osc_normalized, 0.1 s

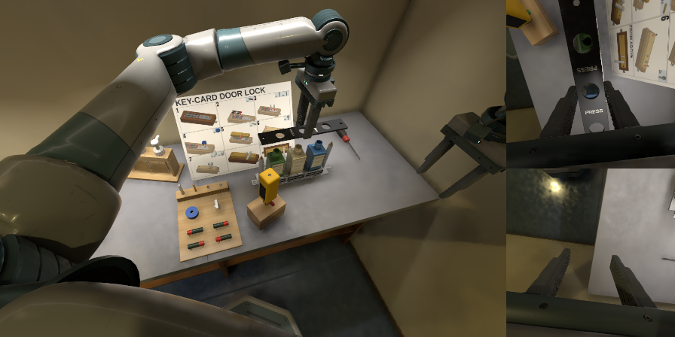R 569 -320 219, 1 1 -100, 83 55 1, 68. L 646 31 235, -1 1 -100, 83 55 0, 45. Base. Camera 128 20 663, 59 20 -78, 31 -95 0

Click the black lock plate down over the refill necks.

[0.002, 0.004, 0.000, 0.000, 0.000, 0.000, -0.06, 0.004, 0.005, -0.080, 0.000, 0.000, 0.000, 0.45, 0.000, 0.000, 0.000]
